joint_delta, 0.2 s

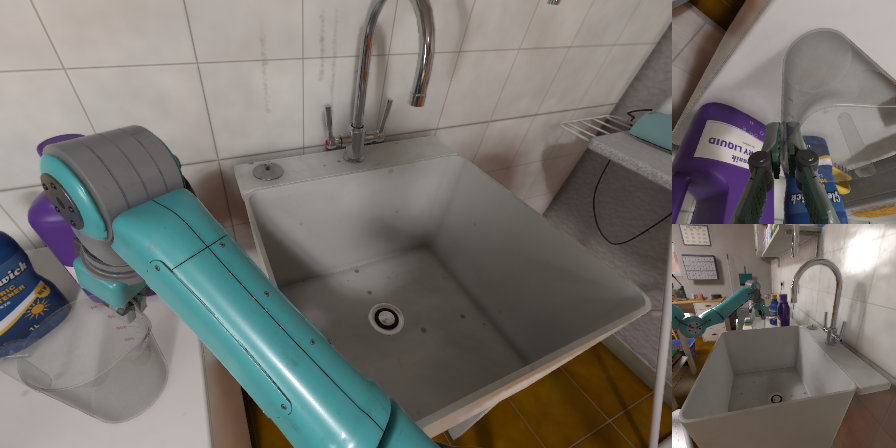R joints -2 35 84 7 -98 -11, 1036 53 856, 35 13 -93, -27 96 4, 5. Camera 705 86 1222, 41 -62 -67, -80 -60 6

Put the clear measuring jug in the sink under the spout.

R500503503500494501496
